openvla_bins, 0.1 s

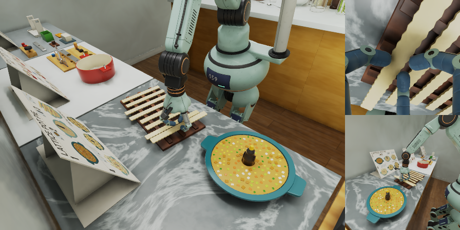R 23 38 816, 7 76 65, -56 -50 66, 23, tips 0 -24 134, 15 9 131, -13 9 132. Base. Camera 597, -7 -77 -64

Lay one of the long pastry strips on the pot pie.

130 118 116 127 119 121 12 128 128 128 128 128 128 128 128 128 128 128 128
